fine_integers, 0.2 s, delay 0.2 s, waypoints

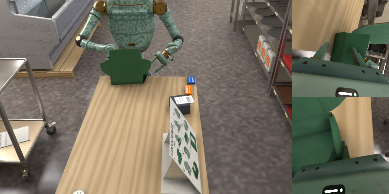R 505 -122 28, 49 4 -87, 10 -99 2, 9. L 471 192 93, 50 -68 -54, 6 -59 80, 70. Base. Camera 2354 296 1176, -81 -7 -58, -6 100 -4
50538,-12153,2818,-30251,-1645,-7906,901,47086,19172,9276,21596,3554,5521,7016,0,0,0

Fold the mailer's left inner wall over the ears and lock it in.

50454,-12026,2384,-30151,-1807,-8160,428,48040,11997,10558,21593,3657,5436,6510,-11,5,-1
